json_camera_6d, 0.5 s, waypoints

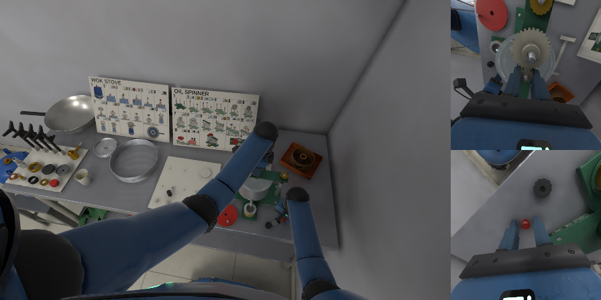R 247 294 942, 0 58 81, -78 -50 37, 32. L 124 78 871, -1 59 81, 17 -80 58, 25. Base. Camera 951, 0 -58 -81
{"right": {"position": [0.247, 0.294, 0.942], "rotation": [-0.624, 0.635, -0.456, -0.782, -0.505, 0.366], "gripper": 0.032}, "left": {"position": [0.124, 0.078, 0.871], "rotation": [-0.985, -0.145, 0.097, 0.174, -0.797, 0.578], "gripper": 0.025}, "base": [0.000, 0.000, 0.000]}

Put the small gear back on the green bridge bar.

{"right": {"position": [0.247, 0.294, 0.942], "rotation": [-0.624, 0.635, -0.456, -0.782, -0.505, 0.366], "gripper": 0.000}, "left": {"position": [0.124, 0.081, 0.875], "rotation": [-0.985, -0.144, 0.098, 0.174, -0.798, 0.577], "gripper": 0.037}, "base": [0.000, 0.000, 0.000]}
